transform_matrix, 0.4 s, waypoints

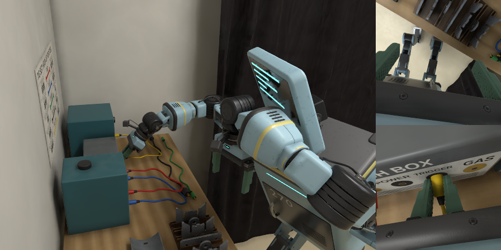R 425 -665 925, 63 -20 -75, -31 -95 0, 17. L 359 -69 1132, 0 0 -100, 0 -100 0, 110. Base. Camera 898 439 1615, -55 -73 -41, -81 58 4
right matrix: 0.714 -0.310 0.628 0.425 -0.235 -0.951 -0.202 -0.665 0.660 -0.003 -0.752 0.925; gripper: 0.017
left matrix: 1.000 0.001 0.001 0.359 0.001 -1.000 -0.001 -0.069 0.001 0.001 -1.000 1.132; gripper: 0.110
base: 0.000 0.000 0.000

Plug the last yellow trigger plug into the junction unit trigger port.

right matrix: 0.708 -0.310 0.635 0.423 -0.232 -0.951 -0.206 -0.665 0.667 -0.002 -0.745 0.924; gripper: 0.000
left matrix: 1.000 0.002 0.000 0.359 0.002 -1.000 -0.001 -0.069 0.000 0.001 -1.000 1.132
base: 0.000 0.000 0.001
